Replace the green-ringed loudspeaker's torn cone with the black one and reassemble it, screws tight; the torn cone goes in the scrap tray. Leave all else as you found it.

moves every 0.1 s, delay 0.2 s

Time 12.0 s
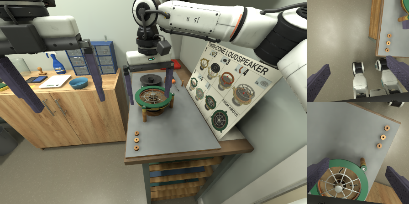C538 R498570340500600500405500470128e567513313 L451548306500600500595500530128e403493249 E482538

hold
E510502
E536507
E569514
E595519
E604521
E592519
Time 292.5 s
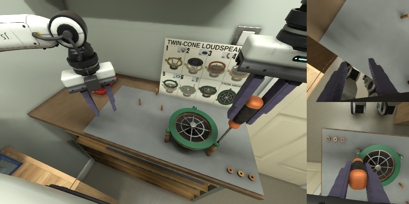C545 R554560293499600500401499517029e615512253 L457586321500600500590500543049e387518292 E515545

R500505500500488500500
hold
hold
hold
R500502500500525500500
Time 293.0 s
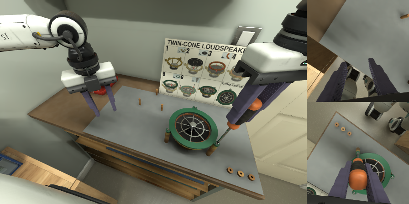C545 R554561293500600500401500487029e615513254 L457586321500600500590500543049e387518292 E515545

R500502500500549500500
R500502500500557500500e499487493
R500502500500558500500
R500502500500559500500
R500502500500559500500
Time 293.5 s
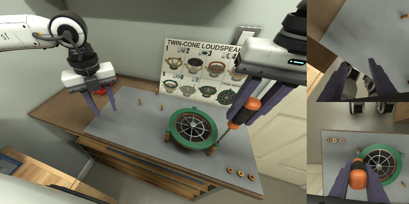C545 R554561293500600500421500561029e614509251 L457586321500600500590500543049e387518292 E515545

R500502501500559500500e497487494
R500502501500559500500
R500502501500558499500
R500502500500558499500e496487494
R500502500500559500500
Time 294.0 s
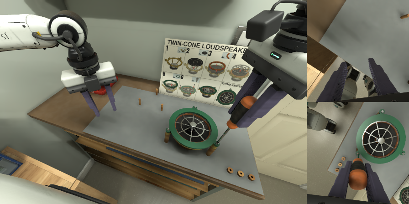C545 R554561294500600500517500598029e613503249 L457586321500600500590500543049e387518292 E515545

R500502500501559500500e496486492
R500502501500558500500
R500502501500558500500
R500502501500559500500e494485492
R501502500500559500500
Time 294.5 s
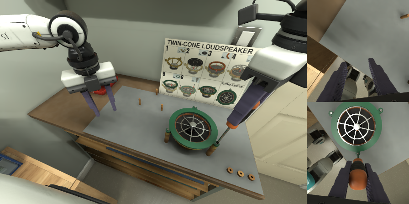C545 R554561294500600500595500530029e611496245 L457586321500600500590500543049e387518292 E515545

R500502500500558500500
R500502500500558499500e491484491
R500502500500558500500
R501502500500558500500
R501502500500558500500e487483491
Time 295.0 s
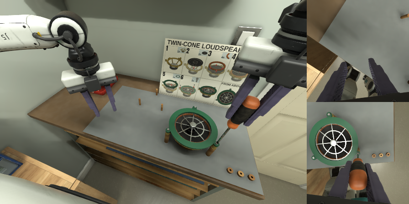C545 R554561294500600500570500429029e606488240 L457586321500600500590500543049e387518292 E515545

R500501500500555500500e489486492
R500499500500535499500e496496498
R500496500500508500500
R500495501500477500500
R500496501500454500500
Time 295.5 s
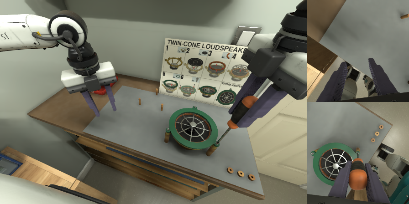C545 R554561293500600500506500400029e603483238 L457586321500600500590500543049e387518292 E515545

R500498500500445500500
R500500500500443500500
R500501500500443500500
R499500500500443500500e507513507
R499500500500443500500
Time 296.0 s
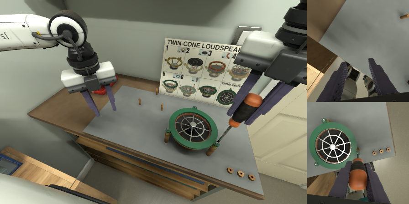C545 R554560294500600500587500450029e609492243 L457586321500600500590500543049e387518292 E515545

R500500499500443500500
R500500500500442501500e504509504
R500500500499442500500
R499500499500443500500
R499501500500443500500e505512506
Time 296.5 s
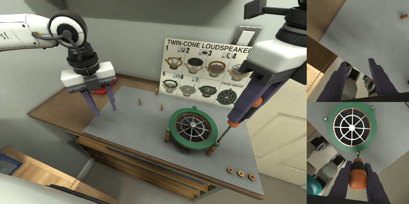C545 R554560294500600500584500554029e611498246 L457585321500600500590500543049e387518292 E515545

R501501500500443500500
R500500500500442500500
R500500499500442500500e503512506
R500500499500443500500
R500500499499443500500e501510506
